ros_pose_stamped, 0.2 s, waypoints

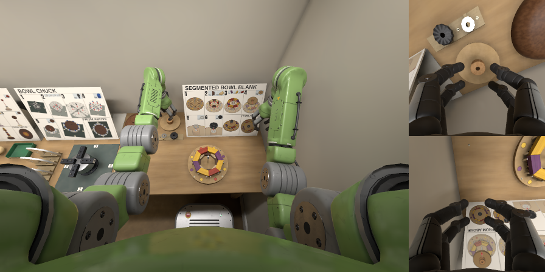R 484 -265 211, 0 -1 -100, 0 100 -1, 27, tips 18 -22 147, 18 21 147, -18 21 147, -18 -21 146. L 633 215 97, -2 0 -100, 46 89 -1, 44, tips 18 30 147, 18 -30 147, -18 -30 146, -18 30 147. Base. Head 0 60. Camera 102 0 786, 49 0 -87, 0 -100 0
right_pose: {position: {x: 0.4837, y: -0.2648, z: 0.2114}, orientation: {x: 0.001, y: -1.000, z: 0.003, w: 0.002}}
right_gripper: {position: 0.0270}
right_thumb: {thumb_x: 0.0182, thumb_y: -0.0215, thumb_z: 0.1468}
right_index: {index_x: 0.0184, index_y: 0.0215, index_z: 0.1467}
right_middle: {middle_x: -0.0184, middle_y: 0.0215, middle_z: 0.1465}
right_ring: {ring_x: -0.0184, ring_y: -0.0212, ring_z: 0.1464}
left_pose: {position: {x: 0.6327, y: 0.2150, z: 0.0973}, orientation: {x: -0.236, y: -0.972, z: 0.001, w: 0.010}}
left_gripper: {position: 0.0436}
left_thumb: {thumb_x: 0.0183, thumb_y: 0.0300, thumb_z: 0.1468}
left_index: {index_x: 0.0184, index_y: -0.0296, index_z: 0.1469}
left_middle: {middle_x: -0.0184, middle_y: -0.0296, middle_z: 0.1463}
left_ring: {ring_x: -0.0184, ring_y: 0.0299, ring_z: 0.1466}
base: {forward: 0.0000, left: 0.0000, turn_left: 0.000}
head: {pan: 0.000, tilt: 1.052}

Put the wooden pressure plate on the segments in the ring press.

right_pose: {position: {x: 0.4834, y: -0.2646, z: 0.2116}, orientation: {x: 0.001, y: -1.000, z: 0.003, w: 0.002}}
right_thumb: {thumb_x: 0.0182, thumb_y: -0.0214, thumb_z: 0.1468}
right_index: {index_x: 0.0184, index_y: 0.0214, index_z: 0.1467}
right_middle: {middle_x: -0.0184, middle_y: 0.0218, middle_z: 0.1466}
right_ring: {ring_x: -0.0184, ring_y: -0.0210, ring_z: 0.1460}
left_pose: {position: {x: 0.6411, y: 0.2127, z: 0.0681}, orientation: {x: -0.256, y: -0.967, z: -0.001, w: 0.002}}
left_thumb: {thumb_x: 0.0183, thumb_y: 0.0298, thumb_z: 0.1467}
left_index: {index_x: 0.0184, index_y: -0.0297, index_z: 0.1468}
left_middle: {middle_x: -0.0184, middle_y: -0.0297, middle_z: 0.1462}
left_ring: {ring_x: -0.0184, ring_y: 0.0302, ring_z: 0.1465}
base: {forward: -0.0001, left: 0.0000, turn_left: 0.000}
